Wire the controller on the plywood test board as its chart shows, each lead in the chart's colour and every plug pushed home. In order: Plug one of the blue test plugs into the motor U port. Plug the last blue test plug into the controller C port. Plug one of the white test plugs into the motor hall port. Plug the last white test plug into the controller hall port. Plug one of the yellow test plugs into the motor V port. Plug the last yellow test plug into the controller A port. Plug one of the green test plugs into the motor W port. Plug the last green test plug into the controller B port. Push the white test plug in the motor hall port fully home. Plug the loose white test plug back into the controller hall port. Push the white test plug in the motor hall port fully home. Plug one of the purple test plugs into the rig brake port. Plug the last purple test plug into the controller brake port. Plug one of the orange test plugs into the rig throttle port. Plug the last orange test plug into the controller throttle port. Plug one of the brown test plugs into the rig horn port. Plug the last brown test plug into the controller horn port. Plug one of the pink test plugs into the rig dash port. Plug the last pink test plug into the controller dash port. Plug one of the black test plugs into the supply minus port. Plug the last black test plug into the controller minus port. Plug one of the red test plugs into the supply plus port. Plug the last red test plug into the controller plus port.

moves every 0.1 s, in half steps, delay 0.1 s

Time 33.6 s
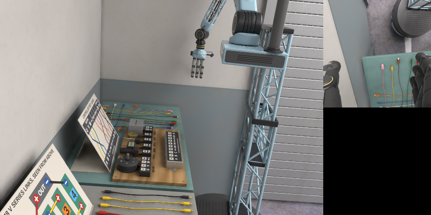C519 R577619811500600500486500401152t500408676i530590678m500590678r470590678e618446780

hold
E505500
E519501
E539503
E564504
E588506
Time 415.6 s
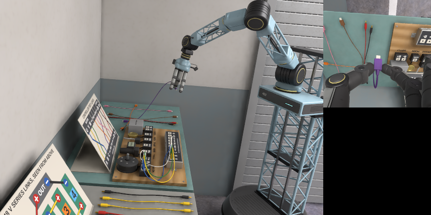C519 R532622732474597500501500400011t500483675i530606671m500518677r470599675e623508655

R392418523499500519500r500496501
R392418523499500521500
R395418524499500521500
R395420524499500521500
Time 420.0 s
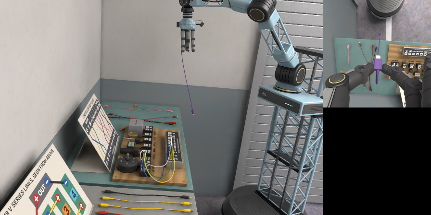C519 R547565739508600500501500400011t500483675i530606671m500518677r470594676e629498663

R521500493500500498500
R543500483499500496500
R570496474499500496500
R587496468500500494500
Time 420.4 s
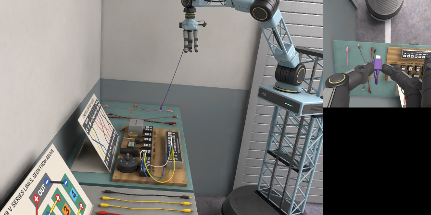C519 R553565737510600500501500400011t500483675i530606671m500518677r470594676e632496661

R598498465500500492500
R606500463500502492500e554510427
R610500460500502492500e538538406
R608500455501500489500e552528419
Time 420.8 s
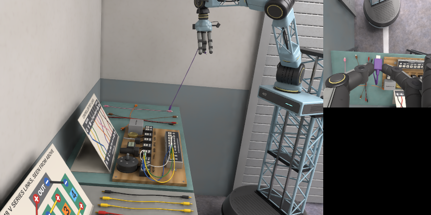C519 R575565730514599500500500400011t500483675i530606671m500518677r470594676e646492650

R608510454501500487500e565510438
R606530453499500488500
R569564448499500488500
R525594444501500487500
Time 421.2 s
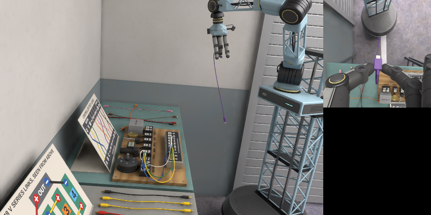C519 R597570719519598500500500400011t500483675i530606671m500518677r470594676e660496635

R494612452501500487500
R481616457500500490500
R479616458499500494500
R477616456499500494500
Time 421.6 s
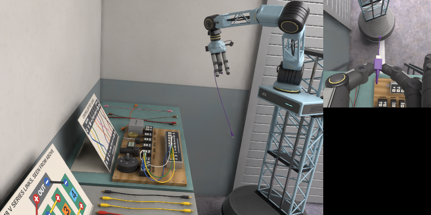C519 R596593709527596500500500400011t500483675i530606671m500518677r470594676e657506626

R478604460499500496500
R482586467500500498500
R488566476500500498500
R489548482
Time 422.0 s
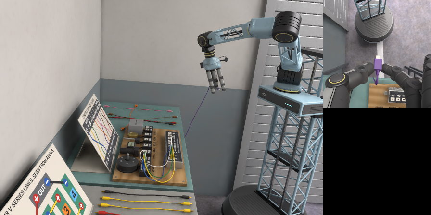C519 R592615701531595500500500400011t500483675i530606671m500518677r470594676e649517621

R493528489
hold
R500500500
hold
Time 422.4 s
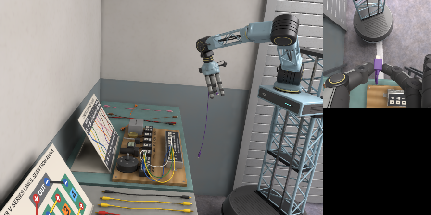C519 R591620699532595500500500400011t500483675i530606671m500518677r470594676e647521619

hold
hold
hold
R500498502
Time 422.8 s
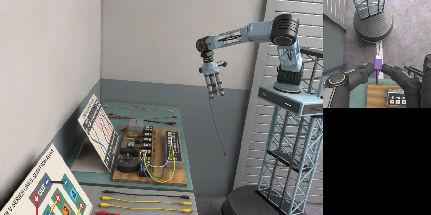C519 R591620699531595500500500400011t500483675i530606671m500518677r470594676e647521619

hold
hold
hold
hold
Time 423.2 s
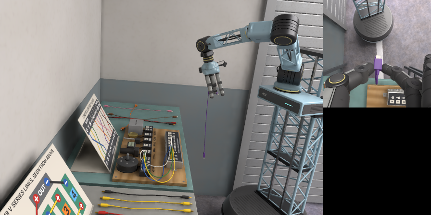C519 R591620699531595500500500400011t500483675i530606671m500518677r470594676e647521619

R483506490499500504500
R466514478499500513500
R444524466500500518500
R429532456500500525500
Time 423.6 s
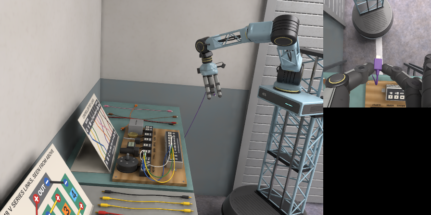C519 R587621697527596500500500400011t500483675i530606671m500518677r470594676e647521619

R415538449499500531500
R405542443500500535500
R403544442500500535500
R401544442499498535500
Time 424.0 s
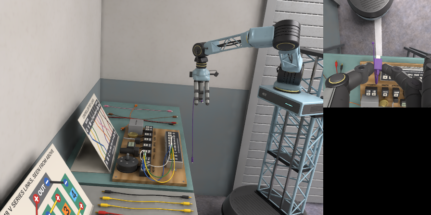C519 R566630685505600500500500400011t500483675i530606671m500518677r470594676e648526615

R398544445499498535500
R398544447498498533500e495542479
R399546449498498533500t500520491m500465482
R397546450498498533500
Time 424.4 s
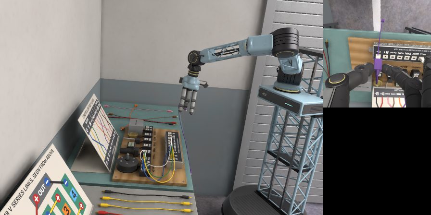C519 R544640673482598500501500400011t500483675i530606671m500518677r470594676e647534610

R397546451498498533500
R397546451498496533500e484556485
R397546451500496535500
R397548451500498533500
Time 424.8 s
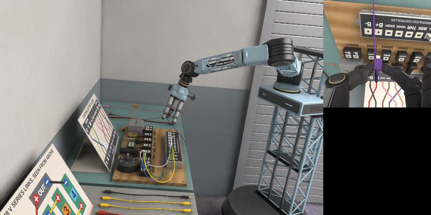C519 R521650663461592499503500400011t500483675i530606671m500517677r470594676e642545608

R400550453498498533500e475570492
R406558455498496532500e475580492
R436568468499498523500e480578493
R469572485499498513500e484566496
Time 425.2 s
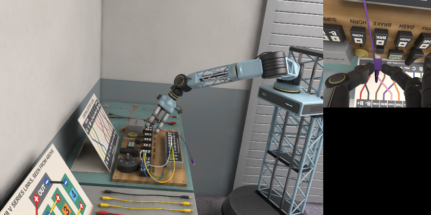C519 R502660654444583498504501400011t500483675i530606671m500517677r470594676e637560606

R491562496e491552496
R498548500e493540498
R500524500
R500508500
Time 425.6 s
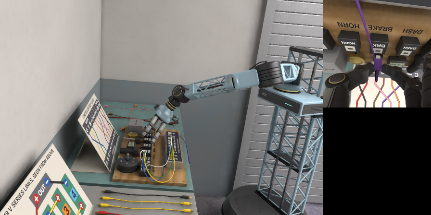C519 R497674652440580498505501400011t500483675i530606671m500517677r470594676e634571606

hold
hold
hold
R499504502498500500500
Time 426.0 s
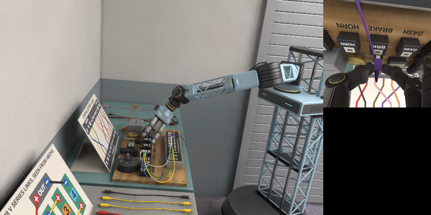C519 R497674652440580497505501400011t500483675i530606671m500517677r470594676e634572606

R497510505494500500500
R497514505494500500500
R497514505
R498512500
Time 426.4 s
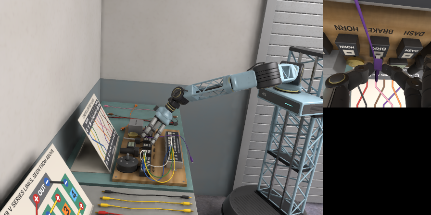C519 R497676653440580495505497400011t500483675i530606671m500517677r470594676e632573607

R500510500
R500508502
R500508502
R500508500
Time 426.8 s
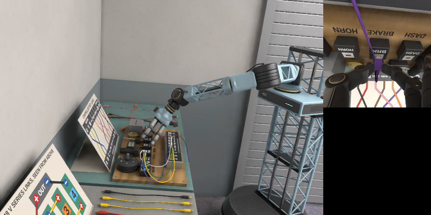C519 R497678653440580495505497400011t500483675i530606671m500518677r470594676e632574607

hold
hold
hold
hold
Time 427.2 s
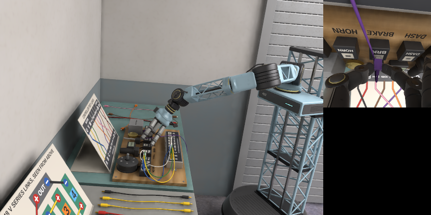C519 R497678653440580495505497400011t500483675i530606671m500517677r470594676e632575607

hold
R500506500
R500510500
R500516500
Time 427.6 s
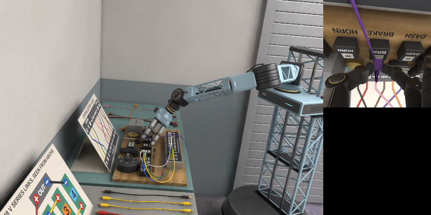C519 R497678653440580495505497400011t500483675i530606671m500517677r470594676e632575607

R500520500
R500524500
R500522500
R500522502500500498500t500520491m500466483
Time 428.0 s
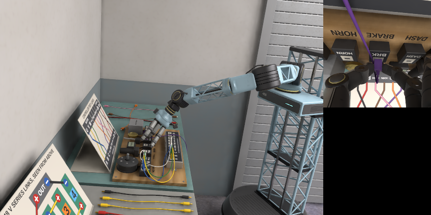C519 R497680653440580495505497400011t500483674i530606671m500518677r470594676e632576607

hold
R498522500
hold
hold
R498510500e498508500
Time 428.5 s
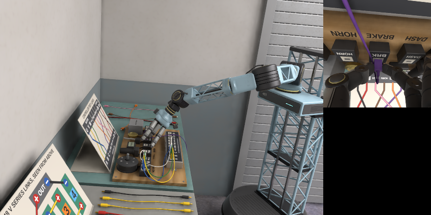C519 R497680653440579494505497400011t500484674i530606671m500518677r470594676e631576607

R498500500e500500500
R498496500e500500500
R498494500e502494500
hold
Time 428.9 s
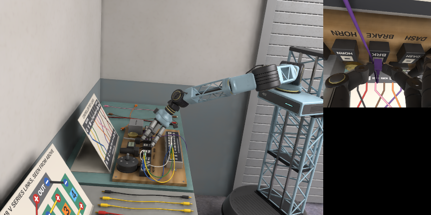C519 R497680653440580495505497400011t500483674i530606671m500518677r470594676e632576607

R499494502
hold
hold
R500502502
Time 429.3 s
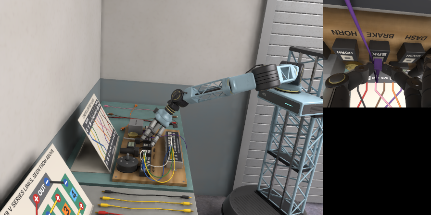C519 R497679653440580495505497400011t500483675i530606671m500518677r470594676e631576607

R500510502
R500514500
R500518500
R500520500
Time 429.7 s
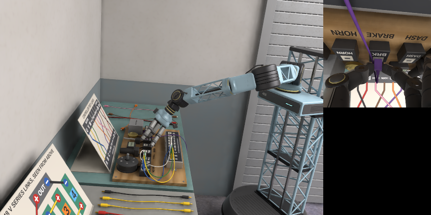C519 R497680653440580495505497400011t500483675i530606671m500518677r470594676e631576607

hold
hold
R500512500t500510496i500501499m500482493
R500506500t500499500i500501500m500499500
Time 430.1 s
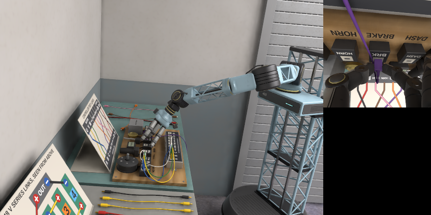C519 R497680653440580494505497400011t500484674i530606671m500518677r470594676e631576607

R500504500m500500501
R500502500t500499500i500501499m500500499
Rm500500499
R502500501t500498500m500500499r500502499
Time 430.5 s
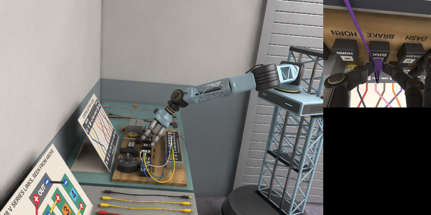C519 R497680653440580495505497400015t500482674i530606671m500520678r470594676e631576607

R504496501t500494500i500503498m500503500r500504498
R508488500t500492501i500511493m500504500r500514493
R519476501i500514490m500504500r500522488e518486489
R530462503i500513490m500502500r500520488e529472484
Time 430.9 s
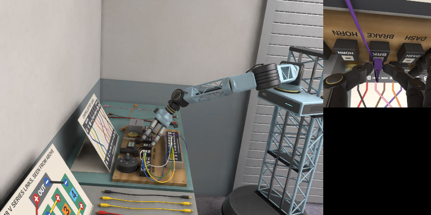C519 R498679653440580495505497400022t500478675i530609669m500523678r470599674e632574607

R540438504i500509492r500515490e535452485
R549418506i500505495r500509492e544434485
R556400511r500506495e550420487
R565398515501496498500i500503497r500504497e554410493
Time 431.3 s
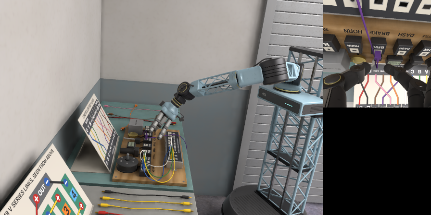C519 R506666654440580494505497400027t500474675i530619662m500525678r470621661e640565604

R585426526504488493500i500506495e549424496
R606462537505480488500e541444498
R618490543507474486500e533460498
R620504544506472484500r500502498e523470500
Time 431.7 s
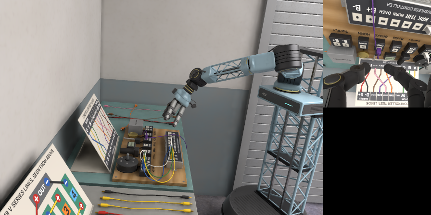C519 R524650659444582491513499401027t500474675i530621660m500525678r470623658e650550602

R621512546506472484500r500502498e515474502
R623514546506472484500e513476503
R623512546506472484500e509478504
R618518545506472484500r500503497e501486506
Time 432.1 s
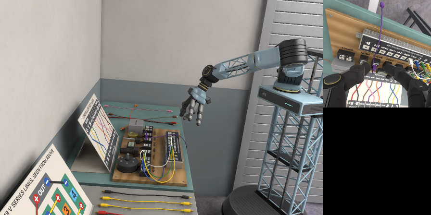C519 R551652668454588485534501406028t500474675i530624657m500525678r470623659e655544602

R600548539502476491500e482516502
R575584529498484499500e466554494
R541614517494492508500e449592492
R516628506491496515500e445618493
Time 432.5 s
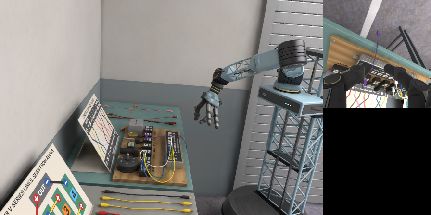C519 R572662676462590479549500413028t500474675i530624657m500525678r470623659e653548601

R505632505488498517500e445634495
R503630503488500519500e451638504
R503616503490500517500e463622507
R503596503491500515500e471606509
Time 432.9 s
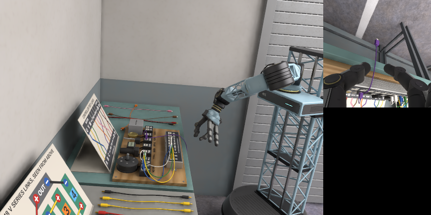C519 R574689676452583472550500414028t500474675i530624657m500525678r470622659e642575601

R502572501493500512500
R500550500494500510500
R500526500
hold
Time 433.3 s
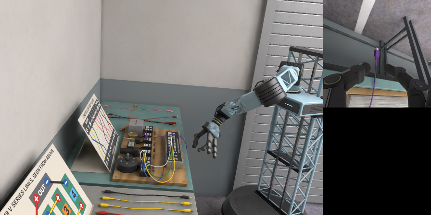C519 R574706676444577468550500413028t500474675i530624657m500525678r470622659e638592602

hold
R500500500
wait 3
R500502500
hold
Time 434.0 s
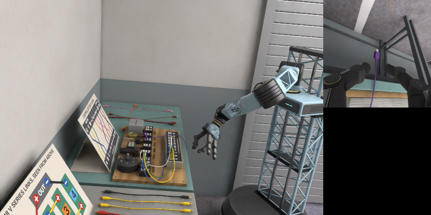C519 R574707676444576468550500413028t500474675i530624657m500525678r470622659e637593603

hold
hold
R489508499498492500500t500498500m500501500
R479516497495482503500
R472524495493474504500
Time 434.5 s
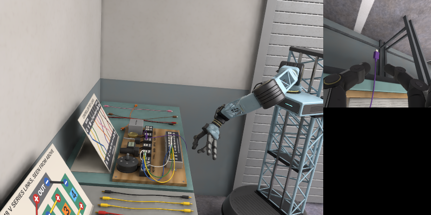C519 R573707676445576466552500415028t500474675i530624657m500525678r470622659e636595603

R469526493491472504500
R468526494489470505500
R466528496489470505500e461564543
R467534490491472504500e470562538
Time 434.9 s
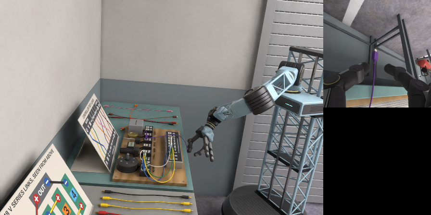C519 R567713674451572451568497427030t500472675i530624657m500526678r470622659e628606611

R467538482491478504500e477550532
R471534476495488503500
R480526478
R490516486
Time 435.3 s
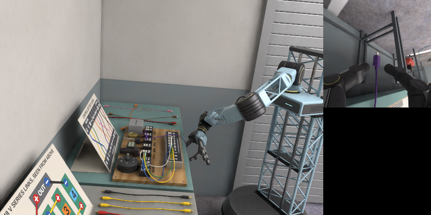C519 R560720671458568440579495439030t500472675i530624657m500526678r470622659e624617617

hold
hold
hold
R502498500t500501500m500499500r500502498
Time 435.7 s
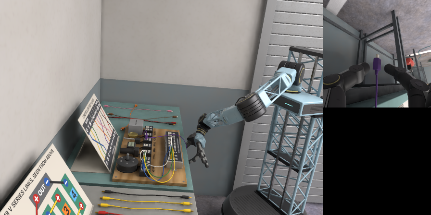C519 R559722669457567440579495439030t500472675i530624657m500526678r470622659e624617617

R504496501t500504500m500496500
hold
Rt500504500m500496500
Rt500504500m500496500
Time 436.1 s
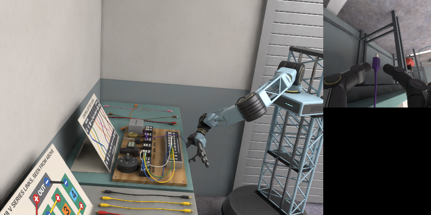C519 R559722669457567440579495439024t500475675i530624657m500523678r470621660e624617617

Rt500504500m500496500
Rt500504500m500496500
Rt500504500m500496500
Rt500504500m500496500
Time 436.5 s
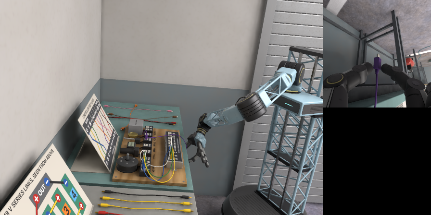C519 R559722669457567440579495439016t500479675i530624657m500518678r470621660e624617617

R502498501t500504500m500496500
R518488506t500504500m500496500
R535472510t500499500m500499500
R552450512500498500500t500507497i500498501m500487494r500501499
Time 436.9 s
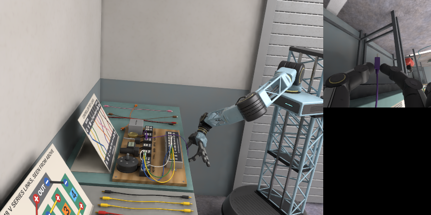C519 R562720670457568440579495439010t500482676i530624657m500516678r470621660e624616616

R556432511498492500500t500515493i500495504m500474487r500498502
R538406497498484499500t500522489i500492506m500467481r500494505e512472483
R511384479496474499500t500521490i500492506m500469483r500492506e512464481
R494374467496468499500i500492506m500468483r500492506e507460486
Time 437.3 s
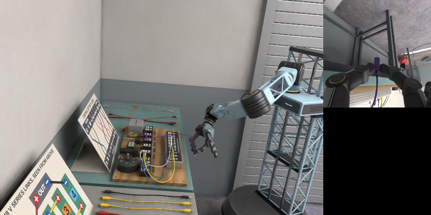C519 R571706671460567437582495443006t500484674i530620661m500513677r470619662e627611613

R484374463496468499500i500492505r500493505e502456491
R477380458494468500500i500492505r500493504e491432496
R470386454494468500500i500492505r500494504e480400503
R447402445494468500500i500492505r500495503e478404510
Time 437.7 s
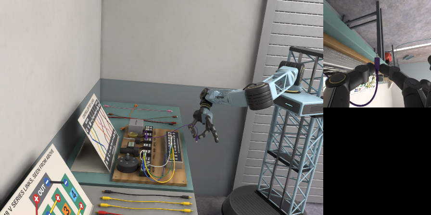C519 R568677661478565428594494465005t500484674i530609668m500513677r470608670e628600609

R425422432496470499500i500492505r500494503
R408448422496472499500i500492504r500496502
R400468420496476501500i500492504r500496502
R396480423496478501500i500494503r500495502e468464529
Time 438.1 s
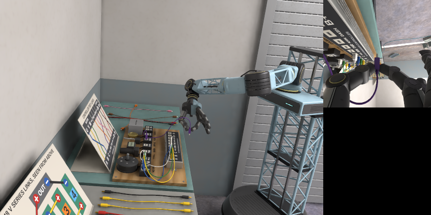C519 R552662646495563423599492486005t500484674i530600674m500513677r470602673e625584612

R401488424496480501500e454434547
R419510440496486501500e450426556
R443536461499494502500r500497501e453452553
R466550480500498502500e467476539
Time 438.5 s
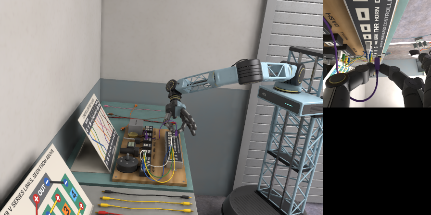C519 R533663632506561421600491500005t500484674i530595676m500513677r470597675e615573621

R483544490e477498524
R493528498e492506508
hold
hold
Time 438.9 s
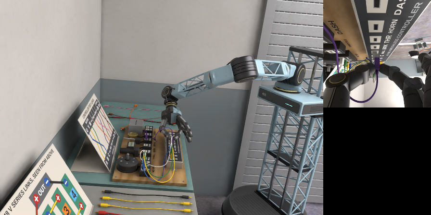C519 R530671630506561421600492501005t500484674i530595676m500513677r470595676e610572627

R500500502
hold
hold
R500484500
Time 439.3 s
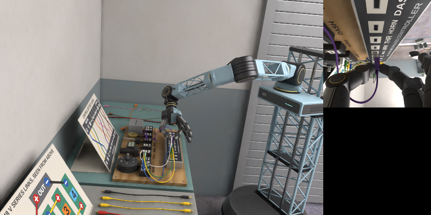C519 R530671630505562421600492501005t500484674i530595676m500513677r470595676e610572627

R500468500
R500462502e502456508
R500468502e496448517
R499480502e497466513
